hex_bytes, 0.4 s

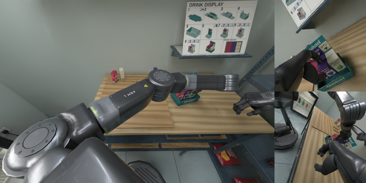R 532 411 254, 0 100 0, -94 1 34, 31, tips 15 24 124, 24 70 126, 7 70 126, -10 40 66, -22 39 60. L 351 423 445, -7 98 20, 25 22 -94, 37, tips 16 -20 124, 24 -73 126, 6 -73 125, -10 -42 58, -22 -40 52. Base. Head 35 43. Camera 544, -1 70 71, 100 2 0

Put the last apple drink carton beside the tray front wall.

800800800800800800ADB8008008008008008008008008008008008008008008007FB7DB73C8008008009C680080080080080080080080080080181F83D7FF801834800800800800800
